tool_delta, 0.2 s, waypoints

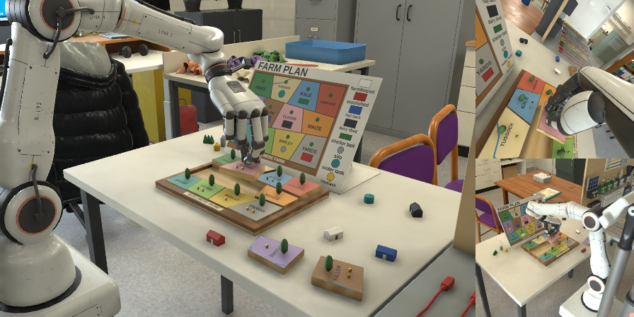R 22 386 1041, 3 100 -7, 58 -7 -81, 2, tips 21 54 177, 35 76 178, 9 78 178, -15 60 80, -31 59 72. Base. Camera 1284, 0 35 93, 100 1 0

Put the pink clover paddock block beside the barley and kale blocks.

R501501514498501502498t502511497i497494499m500496497r500501499l501500500 B500500500
